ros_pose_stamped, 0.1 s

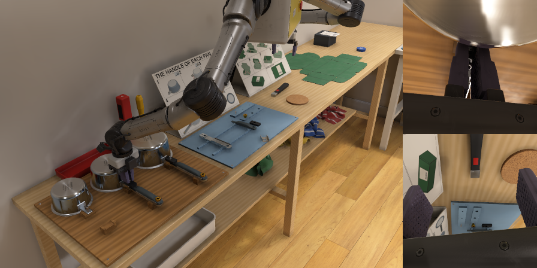R 29 -464 182, 1 14 -99, -100 6 0, 94. L 356 594 55, 0 0 -100, -34 -94 0, 8. Base. Camera -321 1497 865, 34 -79 -51, -93 -37 -4
right_pose: {position: {x: 0.0288, y: -0.4644, z: 0.1823}, orientation: {x: -0.685, y: 0.725, z: 0.047, w: 0.051}}
right_gripper: {position: 0.0940}
left_pose: {position: {x: 0.3556, y: 0.5938, z: 0.0549}, orientation: {x: 0.985, y: -0.173, z: -0.002, w: 0.001}}
left_gripper: {position: 0.0080}
base: {forward: 0.0000, left: 0.0000, turn_left: 0.000}

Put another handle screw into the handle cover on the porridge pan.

left_pose: {position: {x: 0.3556, y: 0.5939, z: 0.0550}, orientation: {x: 0.985, y: -0.173, z: -0.002, w: 0.002}}
left_gripper: {position: 0.0230}
